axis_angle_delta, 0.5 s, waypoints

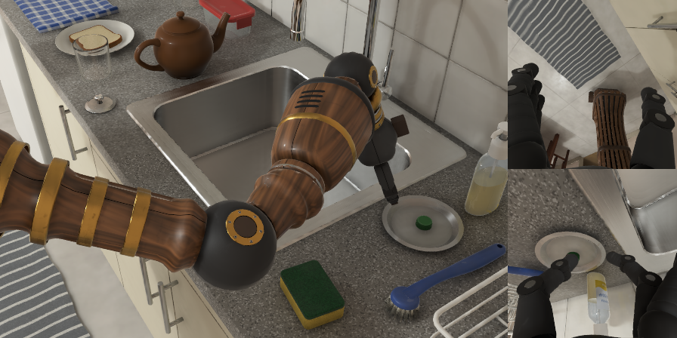R 487 -748 233, 12 -35 -93, 96 27 3, 37, tips 0 -28 145, 23 102 130, 0 26 147, -23 102 130. L 699 236 241, 0 0 -100, 0 -100 0, 126, tips 0 76 145, 23 -74 147, 0 -74 147, -23 -74 147. Camera -299 -688 900, 75 17 -64, 21 -98 -1

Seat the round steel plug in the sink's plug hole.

right position: 6.7 18.3 0.9; rotation: 0.02 0.06 1.00 30.1; thumb: 0.0 0.0 0.0; index: 0.0 0.1 0.0; middle: 0.0 0.0 0.0; ring: 0.0 0.1 0.0
left position: 0.0 0.0 0.0
